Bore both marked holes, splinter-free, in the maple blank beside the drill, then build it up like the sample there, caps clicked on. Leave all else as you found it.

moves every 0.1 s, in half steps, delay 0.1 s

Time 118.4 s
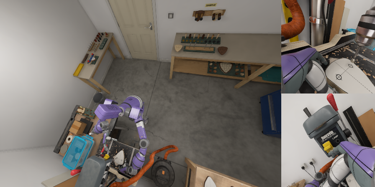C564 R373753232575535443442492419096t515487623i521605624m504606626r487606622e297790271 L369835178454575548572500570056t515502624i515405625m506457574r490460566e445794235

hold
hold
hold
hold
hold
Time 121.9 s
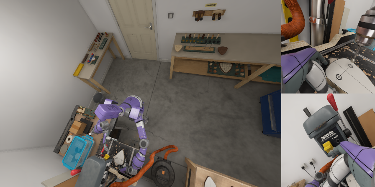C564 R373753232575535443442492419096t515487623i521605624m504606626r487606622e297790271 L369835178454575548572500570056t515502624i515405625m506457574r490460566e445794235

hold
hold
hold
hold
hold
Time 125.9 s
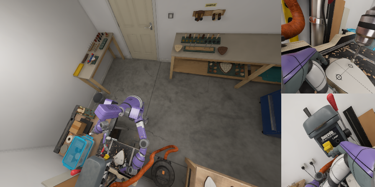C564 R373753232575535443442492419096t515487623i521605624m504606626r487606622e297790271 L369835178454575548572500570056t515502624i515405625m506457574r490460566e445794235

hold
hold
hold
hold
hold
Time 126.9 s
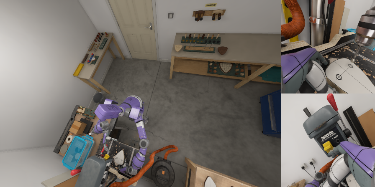C564 R373753232575535443442492419096t515487623i521605624m504606626r487606622e297790271 L369835178454575548572500570056t515502624i515405625m506457574r490460566e445794235

hold
hold
hold
hold
hold
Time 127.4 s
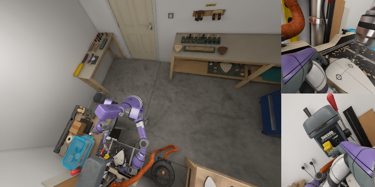C564 R373753232575535443442492419096t515487623i521605624m504606626r487606622e297790271 L369835178454575548572500570056t515502624i515405625m506457574r490460566e445794235

hold
hold
hold
hold
hold
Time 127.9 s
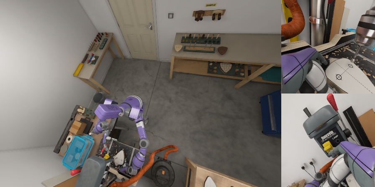C564 R373753232575535443442492419096t515487623i521605624m504606626r487606622e297790271 L369835178454575548572500570056t515502624i515405625m506457574r490460566e445794235

hold
hold
hold
hold
hold
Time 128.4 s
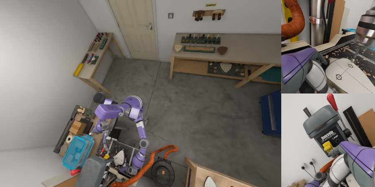C564 R373753232575535443442492419096t515487623i521605624m504606626r487606622e297790271 L369835178454575548572500570056t515502624i515405625m506457574r490460566e445794235

hold
hold
hold
hold
hold
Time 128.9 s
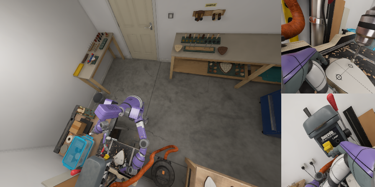C564 R373753232575535443442492419096t515487623i521605624m504606626r487606622e297790271 L369835178454575548572500570056t515502624i515405625m506457574r490460566e445794235

hold
hold
hold
hold
hold
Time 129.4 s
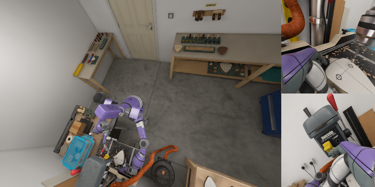C564 R373753232575535443442492419096t515487623i521605624m504606626r487606622e297790271 L369835178454575548572500570056t515502624i515405625m506457574r490460566e445794235

hold
hold
hold
hold
hold
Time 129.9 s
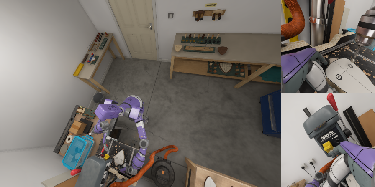C564 R373753232575535443442492419096t515487623i521605624m504606626r487606622e297790271 L369835178454575548572500570056t515502624i515405625m506457574r490460566e445794235

hold
hold
hold
hold
hold
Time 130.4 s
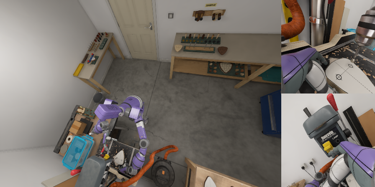C564 R373753232575535443442492419096t515487623i521605624m504606626r487606622e297790271 L369835178454575548572500570056t515502624i515405625m506457574r490460566e445794235

hold
hold
hold
hold
hold
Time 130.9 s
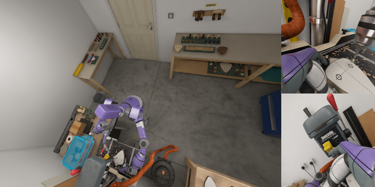C564 R373753232575535443442492419096t515487623i521605624m504606626r487606622e297790271 L369835178454575548572500570056t515502624i515405625m506457574r490460566e445794235

hold
hold
hold
hold
hold
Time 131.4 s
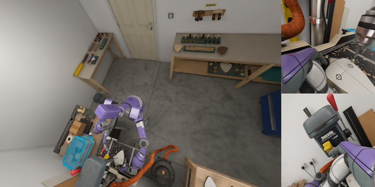C564 R373753232575535443442492419096t515487623i521605624m504606626r487606622e297790271 L369835178454575548572500570056t515502624i515405625m506457574r490460566e445794235

hold
hold
hold
hold
hold
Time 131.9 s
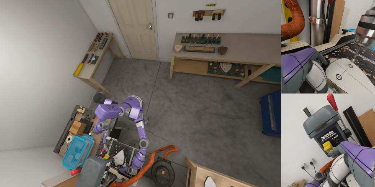C564 R373753232575535443442492419096t515487623i521605624m504606626r487606622e297790271 L369835178454575548572500570056t515502624i515405625m506457574r490460566e445794235

hold
hold
hold
hold
hold
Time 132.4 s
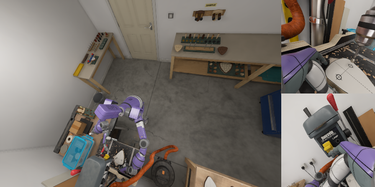C564 R373753232575535443442492419096t515487623i521605624m504606626r487606622e297790271 L369835178454575548572500570056t515502624i515405625m506457574r490460566e445794235

hold
hold
hold
hold
hold
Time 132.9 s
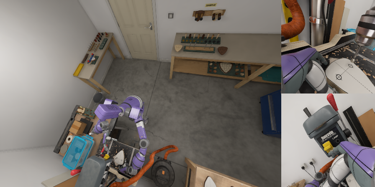C564 R373753232575535443442492419096t515487623i521605624m504606626r487606622e297790271 L369835178454575548572500570056t515502624i515405625m506457574r490460566e445794235

hold
hold
hold
hold
hold
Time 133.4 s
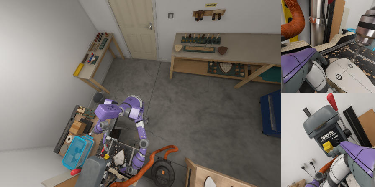C564 R373753232575535443442492419096t515487623i521605624m504606626r487606622e297790271 L369835178454575548572500570056t515502624i515405625m506457574r490460566e445794235

hold
hold
hold
hold
hold
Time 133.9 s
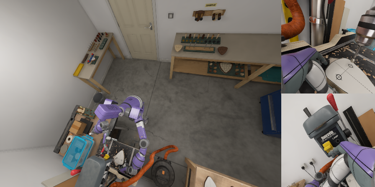C564 R373753232575535443442492419096t515487623i521605624m504606626r487606622e297790271 L369835178454575548572500570056t515502624i515405625m506457574r490460566e445794235

hold
hold
hold
hold
hold
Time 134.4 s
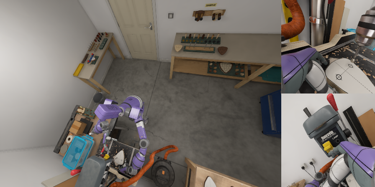C564 R373753232575535443442492419096t515487623i521605624m504606626r487606622e297790271 L369835178454575548572500570056t515502624i515405625m506457574r490460566e445794235

hold
hold
hold
hold
hold
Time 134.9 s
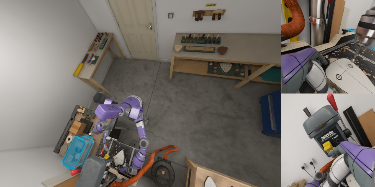C564 R373753232575535443442492419096t515487623i521605624m504606626r487606622e297790271 L369835178454575548572500570056t515502624i515405625m506457574r490460566e445794235

hold
hold
hold
hold
hold
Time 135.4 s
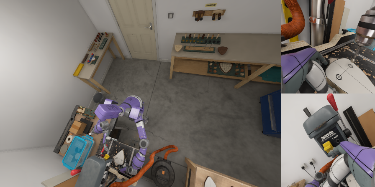C564 R373753232575535443442492419096t515487623i521605624m504606626r487606622e297790271 L369835178454575548572500570056t515502624i515405625m506457574r490460566e445794235

hold
hold
hold
hold
hold
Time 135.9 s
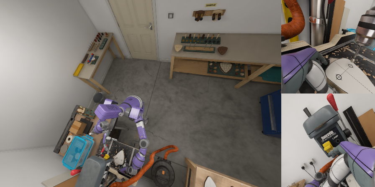C564 R373753232575535443442492419096t515487623i521605624m504606626r487606622e297790271 L369835178454575548572500570056t515502624i515405625m506457574r490460566e445794235

hold
hold
hold
hold
hold
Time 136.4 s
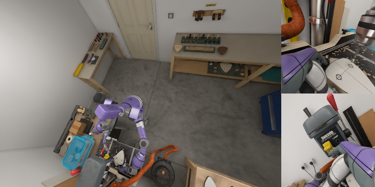C564 R373753232575535443442492419096t515487623i521605624m504606626r487606622e297790271 L369835178454575548572500570056t515502624i515405625m506457574r490460566e445794235

hold
hold
hold
hold
hold
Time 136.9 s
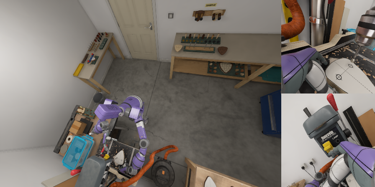C564 R373753232575535443442492419096t515487623i521605624m504606626r487606622e297790271 L369835178454575548572500570056t515502624i515405625m506457574r490460566e445794235

hold
hold
hold
hold
hold
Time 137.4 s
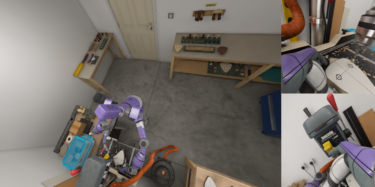C564 R373753232575535443442492419096t515487623i521605624m504606626r487606622e297790271 L369835178454575548572500570056t515502624i515405625m506457574r490460566e445794235

hold
hold
hold
hold
hold
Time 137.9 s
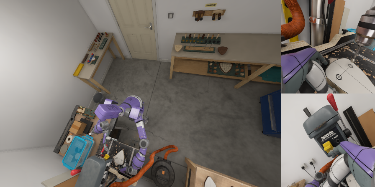C564 R373753232575535443442492419096t515487623i521605624m504606626r487606622e297790271 L369835178454575548572500570056t515502624i515405625m506457574r490460566e445794235

hold
hold
hold
hold
hold
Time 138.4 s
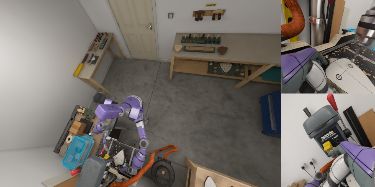C564 R373753232575535443442492419096t515487623i521605624m504606626r487606622e297790271 L369835178454575548572500570056t515502624i515405625m506457574r490460566e445794235

hold
hold
hold
hold
hold
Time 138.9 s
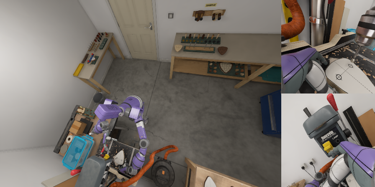C564 R373753232575535443442492419096t515487623i521605624m504606626r487606622e297790271 L369835178454575548572500570056t515502624i515405625m506457574r490460566e445794235

hold
hold
hold
hold
hold
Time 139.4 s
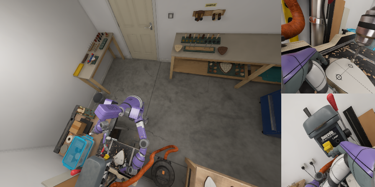C564 R373753232575535443442492419096t515487623i521605624m504606626r487606622e297790271 L369835178454575548572500570056t515502624i515405625m506457574r490460566e445794235

hold
hold
hold
hold
hold
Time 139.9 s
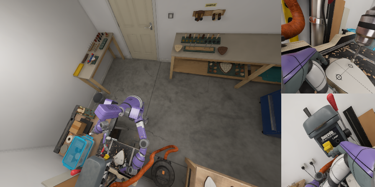C564 R373753232575535443442492419096t515487623i521605624m504606626r487606622e297790271 L369835178454575548572500570056t515502624i515405625m506457574r490460566e445794235

hold
hold
hold
hold
hold
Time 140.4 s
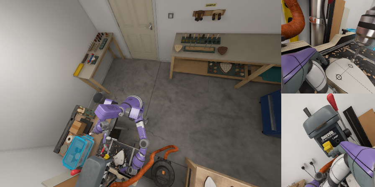C564 R373753232575535443442492419096t515487623i521605624m504606626r487606622e297790271 L369835178454575548572500570056t515502624i515405625m506457574r490460566e445794235

hold
hold
hold
hold
hold
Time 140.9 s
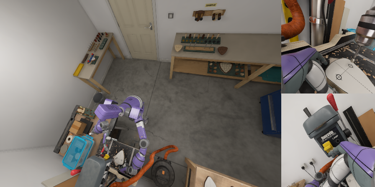C564 R373753232575535443442492419096t515487623i521605624m504606626r487606622e297790271 L369835178454575548572500570056t515502624i515405625m506457574r490460566e445794235

hold
hold
hold
hold
hold
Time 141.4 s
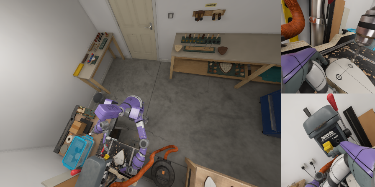C564 R373753232575535443442492419096t515487623i521605624m504606626r487606622e297790271 L369835178454575548572500570056t515502624i515405625m506457574r490460566e445794235

hold
hold
hold
hold
hold
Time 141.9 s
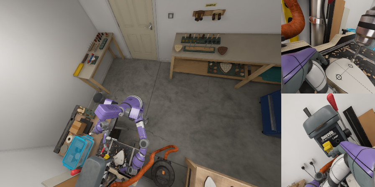C564 R373753232575535443442492419096t515487623i521605624m504606626r487606622e297790271 L369835178454575548572500570056t515502624i515405625m506457574r490460566e445794235

hold
hold
hold
hold
R498534498500498498500
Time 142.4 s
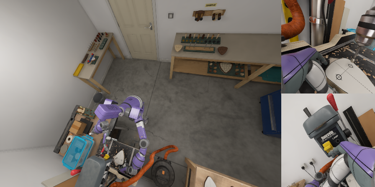C564 R373753232575535443442492419096t515487623i521605624m504606626r487606622e297790271 L369835178454575548572500570056t515502624i515405625m506457574r490460566e445794235

R495568497501496496500
R492594493503494495500e469588527
R490602492503492495500e466592540
R490610494503492493500e466598550
R492612493503492493500e468598560
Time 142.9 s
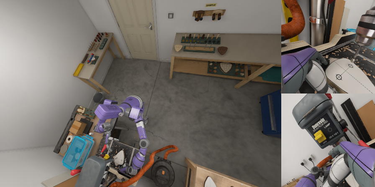C564 R372770231578533447445495417096t515487623i521605624m504606626r487606622e292806276 L369835178454575548572500570056t515502624i515405625m506457574r490460566e445794235

R492610493503492493500e472592568
R490608494503492495500e473582573
R486610491503494495500e473574582
R477604489503494495500e470558586
R453592483503494495500e456534591
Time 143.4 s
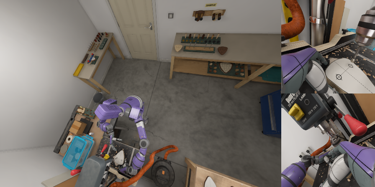C564 R369799229583530453451499413096t515487623i521605624m504606626r487606622e284829294 L369835178454575548572500570056t515502624i515405625m506457574r490460566e446794235

R429578476503494495500e446510590
R412556472e444484580
R413544468502498498500e452472562
R461542461e490496519
R511552455e525526482
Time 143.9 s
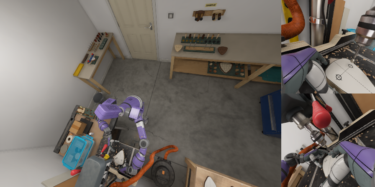C564 R352818223586528457455503411096t515487623i521605624m504606626r487606622e271830315 L369834178454575548572500570056t515502624i515405625m506457574r490460566e445794235

R535548462
R531538475
R518520488
R509506494
R503500495
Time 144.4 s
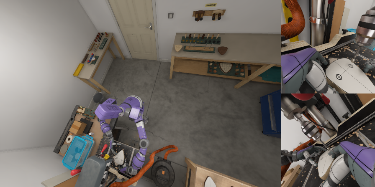C564 R356828215586528457455503411096t515487623i521605624m504606626r487607622e278837311 L369835178454575548572500570056t515502624i515405625m506457574r490460566e446794235

R503500495
hold
hold
R498500502
R497500505
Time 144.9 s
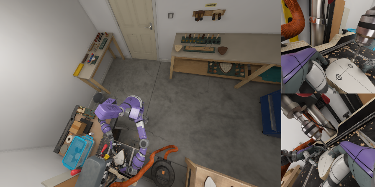C564 R357828215586528457455503411096t515487623i521605624m504606626r487606622e279837311 L369835178454575548572500570056t515502624i515405625m506457574r490460566e445794235

R497500503
hold
hold
hold
hold
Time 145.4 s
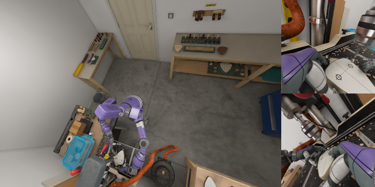C564 R356828215586528457455503411096t515487623i521605624m504606626r487606622e278837311 L369835178454575548572500570056t515502624i515405625m506457574r490460566e445794235

hold
hold
hold
hold
hold
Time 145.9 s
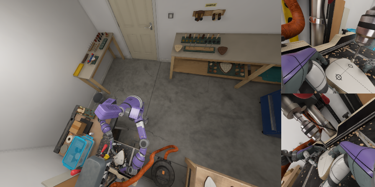C564 R356828215586528457455503411096t515487623i521605624m504606626r487606622e278837311 L369835178454575548572500570056t515502624i515405625m506457574r490460566e445794235

hold
hold
hold
hold
hold
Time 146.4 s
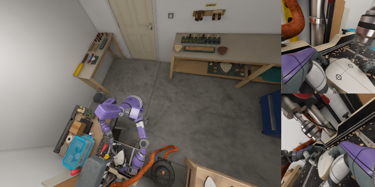C564 R356828215586528457455503411096t515487623i521605624m504606626r487606622e278837311 L369835178454575548572500570056t515502624i515405625m506457574r490460566e445794235

hold
hold
hold
hold
hold
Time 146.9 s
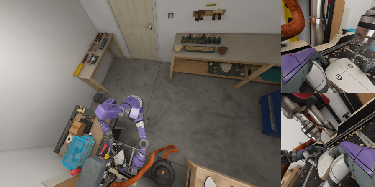C564 R356828215586528457455503411096t515487623i521605624m504606626r487606622e278837311 L369835178454575548572500570056t515502624i515405625m506457574r490460566e445794235

hold
hold
hold
hold
hold
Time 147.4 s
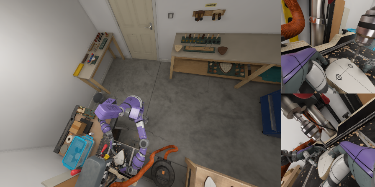C564 R356828215586528457455503411096t515487623i521605624m504606626r487606622e278837311 L369835178454575548572500570056t515502624i515405625m506457574r490460566e445794235

hold
hold
hold
hold
hold
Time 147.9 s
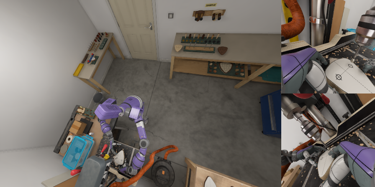C564 R356828215586528457455503411096t515487623i521605624m504606626r487606622e278837311 L369835178454575548572500570056t515502624i515405625m506457574r490460566e445794235

hold
hold
hold
hold
hold
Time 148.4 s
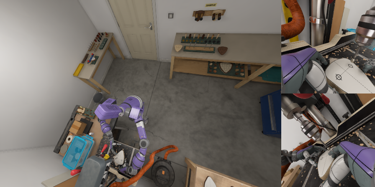C564 R356828215586528457455503411096t515487623i521605624m504606626r487606622e278837311 L369835178454575548572500570056t515502624i515405625m506457574r490460566e445794235

hold
hold
hold
hold
hold
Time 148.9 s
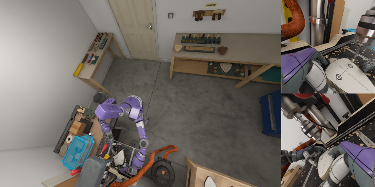C564 R356828215586528457455503411096t515487623i521605624m504606626r487606622e278837311 L369835178454575548572500570056t515502624i515405625m506457574r490460566e445794235

hold
hold
hold
hold
hold
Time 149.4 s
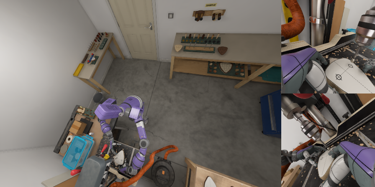C564 R356828215586528457455503411096t515487623i521605624m504606626r487606622e278837311 L369835178454575548572500570056t515502624i515405625m506457574r490460566e445794235

hold
hold
hold
hold
hold
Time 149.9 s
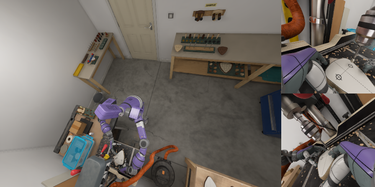C564 R356828215586528457455503411096t515487623i521605624m504606626r487606622e278837311 L369835178454575548572500570056t515502624i515405625m506457574r490460566e445794235

hold
hold
hold
hold
hold
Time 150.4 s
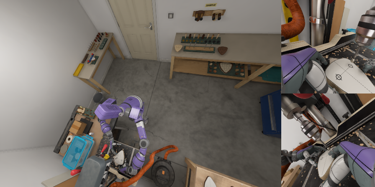C564 R356828215586528457455503411096t515487623i521605624m504606626r487606622e278837311 L369835178454575548572500570056t515502624i515405625m506457574r490460566e445794235

hold
hold
hold
hold
hold
